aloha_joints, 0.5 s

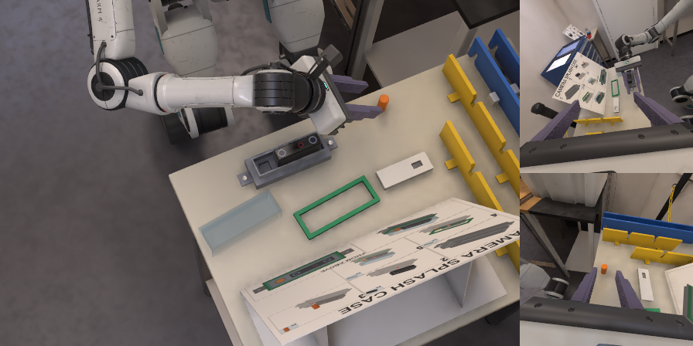R joints 50 16 -48 97 -102 79 -34, 437 96 82, -6 72 -69, 100 9 0, 44. L joints 79 85 -53 104 -47 71 -62, 456 283 316, 39 -75 -54, -92 -25 -32, 128. Torso joints 276. Base. Camera 985 -316 1359, -35 14 -93, 33 94 1
[1.383, 1.479, -0.924, 1.811, -0.827, 1.242, -1.086, 1.00, 0.877, 0.273, -0.846, 1.692, -1.787, 1.374, -0.593, 0.34, 0.276, 0.000, 0.000, 0.000]

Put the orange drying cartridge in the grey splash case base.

[1.382, 1.480, -0.924, 1.811, -0.826, 1.241, -1.087, 1.00, 0.845, 0.201, -0.885, 1.658, -1.855, 1.327, -0.581, 0.34, 0.276, 0.000, 0.000, 0.000]
